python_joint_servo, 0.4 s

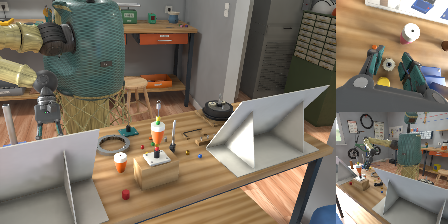R joints 137 76 29 139 51 68 87, 587 -396 45, 52 -17 -84, -30 -95 1, 48. Torso joints 554. Camera 1502 -578 613, -72 54 -44, 58 81 5
arm.servo_j([2.394, 1.331, 0.508, 2.418, 0.889, 1.180, 1.513])
arm.gripper.move(0.048)
torso.move(0.554)

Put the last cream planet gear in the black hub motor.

arm.servo_j([2.365, 1.329, 0.496, 2.413, 0.849, 1.154, 1.525])
